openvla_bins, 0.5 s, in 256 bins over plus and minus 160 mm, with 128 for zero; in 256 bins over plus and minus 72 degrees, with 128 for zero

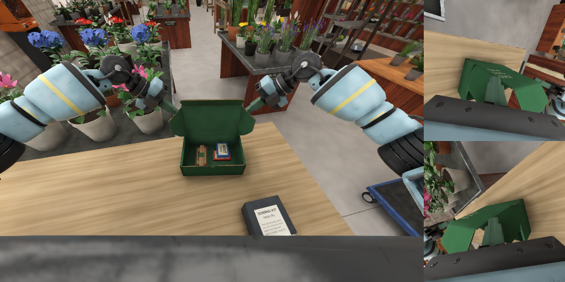R 141 -118 540, -63 43 64, 76 48 43, 0. L -140 -113 536, 63 41 66, 76 -51 -41, 0. Base. Head 0 50. Camera 547, 0 -64 -77

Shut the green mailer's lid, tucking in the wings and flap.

115 130 127 128 128 128 0 142 129 127 128 128 128 0 128 128 128 128 128
